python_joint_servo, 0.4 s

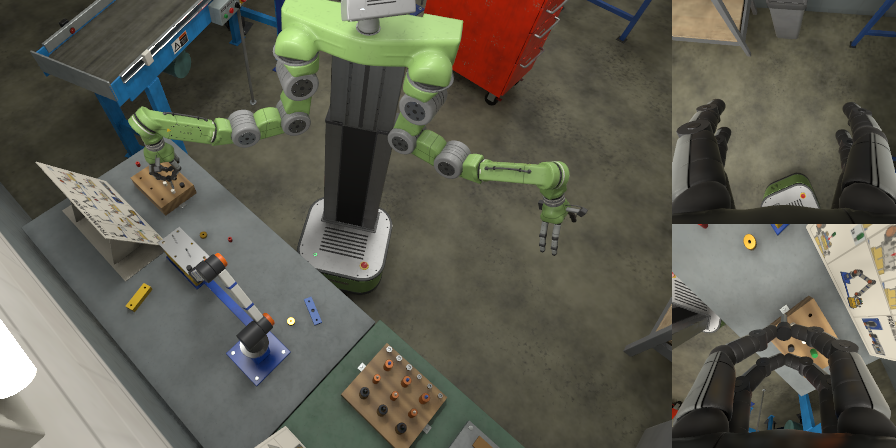R joints 58 7 67 45 105 165 112, 332 -605 215, 0 -1 -100, 41 -91 1, 11, tips 19 -13 146, 18 14 146, -18 6 143, -18 -5 143. L joints 70 -8 82 47 36 -111 121, 269 718 261, 17 47 -87, 91 -42 -5, 126, tips 18 74 147, 18 -74 147, -18 -74 147, -18 74 147. Torso joints 744. Base. Camera 1137 137 1505, -50 -9 -86, -23 97 4
right.servo_j([1.020, 0.121, 1.172, 0.781, 1.830, 2.877, 1.954])
right.gripper.move(0.011)
right.move_thumb(0.019, -0.013, 0.146)
right.move_index(0.018, 0.014, 0.146)
right.move_middle(-0.018, 0.006, 0.143)
right.move_ring(-0.018, -0.005, 0.143)
left.servo_j([1.222, -0.137, 1.426, 0.829, 0.628, -1.943, 2.107])
left.gripper.move(0.126)
left.move_thumb(0.018, 0.074, 0.147)
left.move_index(0.018, -0.074, 0.147)
left.move_middle(-0.018, -0.074, 0.147)
left.move_ring(-0.018, 0.074, 0.147)
torso.move(0.744)
base.move(0.000, 0.000, 0.000)

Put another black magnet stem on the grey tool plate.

right.servo_j([0.775, 0.094, 1.290, 0.684, 1.832, 2.883, 2.139])
right.gripper.move(0.000)
right.move_thumb(0.019, 0.005, 0.137)
right.move_index(0.018, -0.012, 0.133)
right.move_middle(-0.018, -0.012, 0.134)
right.move_ring(-0.018, 0.011, 0.134)
left.servo_j([1.224, -0.136, 1.427, 0.828, 0.630, -1.944, 2.107])
